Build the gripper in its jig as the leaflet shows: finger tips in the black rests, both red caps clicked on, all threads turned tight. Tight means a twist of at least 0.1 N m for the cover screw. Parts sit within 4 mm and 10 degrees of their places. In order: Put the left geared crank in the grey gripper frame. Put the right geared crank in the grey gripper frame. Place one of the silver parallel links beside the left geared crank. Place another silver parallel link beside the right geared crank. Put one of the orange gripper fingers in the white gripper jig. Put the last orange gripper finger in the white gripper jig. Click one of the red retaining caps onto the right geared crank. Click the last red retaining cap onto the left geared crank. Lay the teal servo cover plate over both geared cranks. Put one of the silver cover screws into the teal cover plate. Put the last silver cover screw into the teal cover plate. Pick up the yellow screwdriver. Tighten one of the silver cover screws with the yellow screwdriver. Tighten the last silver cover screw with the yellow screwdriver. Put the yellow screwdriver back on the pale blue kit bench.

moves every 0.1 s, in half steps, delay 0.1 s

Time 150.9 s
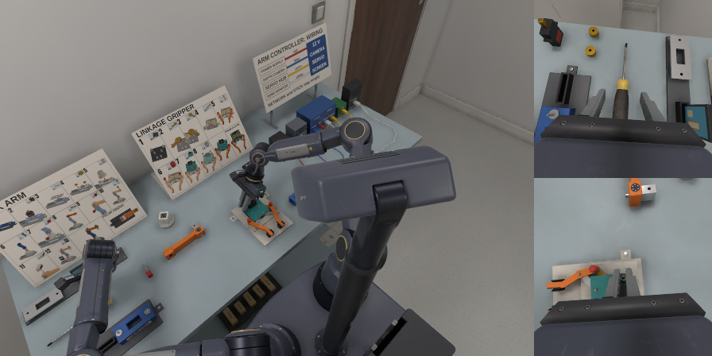C550 R465744419464588470435500576010e562670430 L351742330457582463435500576062e398687276

R501506499
R501506499
hold
R501500499501500501500
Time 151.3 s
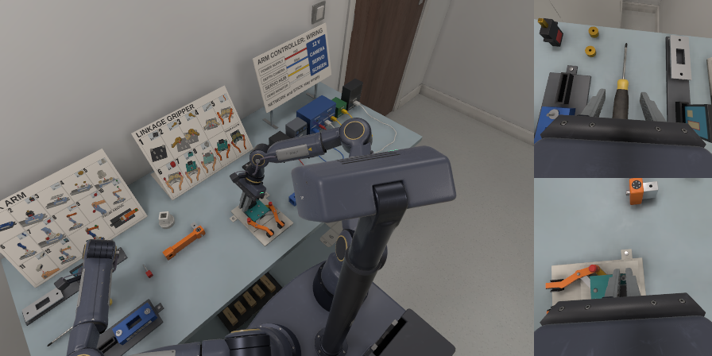C550 R466745419464588470435500576010e562671430 L351742330457582463435500576062e398687276

hold
hold
R500498500500500500513
hold
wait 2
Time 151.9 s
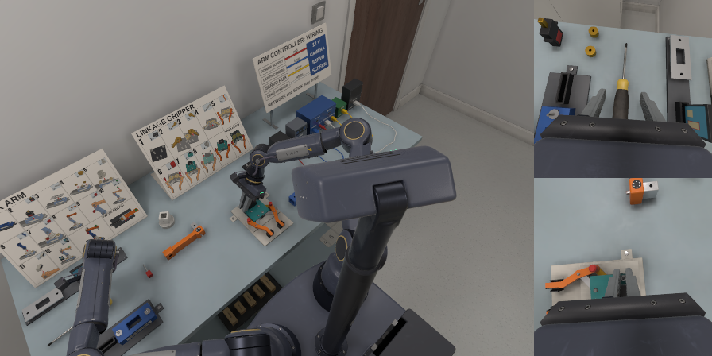C550 R466745419464588470435500576010e562671430 L351742330457582463435500576062e398687276

hold
hold
hold
hold
R504490499
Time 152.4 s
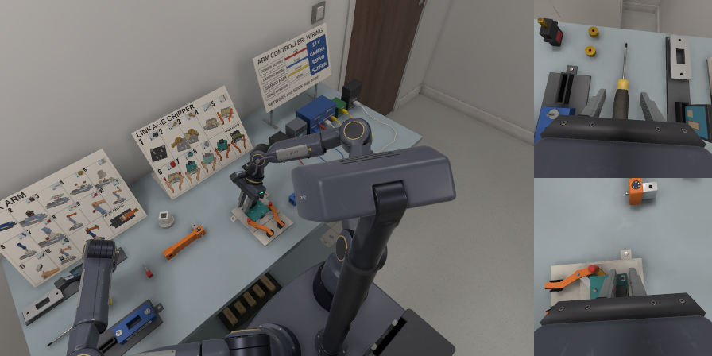C550 R465745419464588470435500576023e562671430 L351742330457582463435500576062e398687276

R503478503
R502468517503502497500
R502462537507506493518
R501468565510510488500
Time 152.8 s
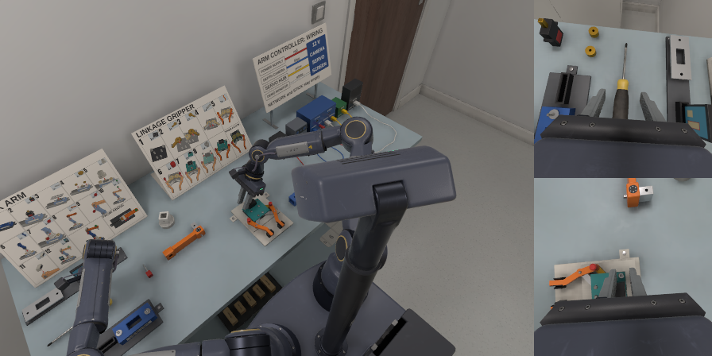C550 R466741421465589471436500577023e562669429 L351742330457582463435500576062e398687276

R502482589512514483500
R503494602515516481500
R503498605516516479500
R503498605515516478500
